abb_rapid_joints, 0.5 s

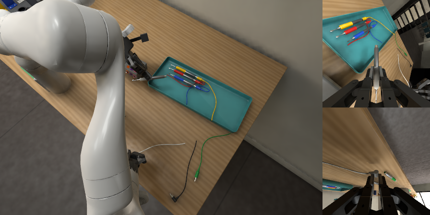R joints -38 65 46 71 -42 98 -172, 338 -669 58, -11 58 -81, -98 -20 0, 10. L joints 90 64 42 73 -43 10 -57, 432 -388 95, 56 -50 -66, 2 -79 62, 11. Camera 456 -775 654, 3 40 -92, 99 -12 -2
T_ROB_R: MoveAbsJ [-37.9,65.1,45.7,71.4,-41.9,97.7,-171.7], vmax, fine, tool0;
T_ROB_R: g_MoveTo 9.7;
T_ROB_L: MoveAbsJ [90.3,64.2,41.6,73.2,-43.1,9.9,-56.7], vmax, fine, tool0;
T_ROB_L: g_MoveTo 10.8;

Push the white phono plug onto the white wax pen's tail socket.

T_ROB_R: MoveAbsJ [-20.4,62.5,42.4,68.6,-33.4,98.9,-166.9], vmax, fine, tool0;
T_ROB_R: g_MoveTo 0.0;
T_ROB_L: g_MoveTo 0.0;
